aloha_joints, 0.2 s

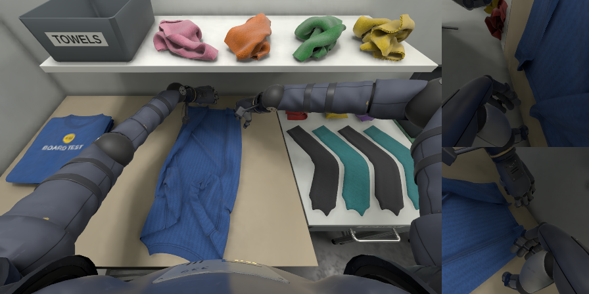R joints 92 33 -113 93 58 -37 52, 613 -87 92, 4 3 -100, 88 48 5, 34, tips 15 22 125, 21 71 125, 4 72 125, -12 72 121, -28 74 109. L joints 61 11 -56 41 81 -35 -93, 781 65 53, 68 4 -73, -9 99 -3, 34, tips 15 -22 124, 21 -71 126, 5 -72 125, -13 -72 122, -28 -74 109. Torso joints 695. Base. Head 0 54. Camera 123 0 596, 58 0 -81, 0 -100 0
[1.057, 0.183, -0.970, 0.710, 1.412, -0.605, -1.622, 0.36, 0.015, -0.022, 0.124, 0.021, -0.071, 0.126, 0.005, -0.072, 0.125, -0.013, -0.072, 0.122, -0.028, -0.074, 0.109, 1.607, 0.583, -1.975, 1.625, 1.009, -0.644, 0.903, 0.35, 0.015, 0.022, 0.125, 0.021, 0.071, 0.125, 0.004, 0.072, 0.125, -0.012, 0.072, 0.121, -0.028, 0.074, 0.109, 0.695, 0.000, 0.000, 0.000, -0.001, 0.950]

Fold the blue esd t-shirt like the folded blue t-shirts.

[1.066, 0.218, -1.005, 0.780, 1.331, -0.614, -1.425, 0.36, 0.015, -0.022, 0.124, 0.021, -0.071, 0.126, 0.005, -0.072, 0.125, -0.013, -0.072, 0.122, -0.028, -0.074, 0.109, 1.607, 0.584, -1.975, 1.625, 1.008, -0.644, 0.904, 0.35, 0.015, 0.022, 0.124, 0.020, 0.071, 0.126, 0.004, 0.071, 0.126, -0.013, 0.072, 0.122, -0.028, 0.074, 0.109, 0.695, 0.000, 0.000, 0.000, -0.001, 0.950]
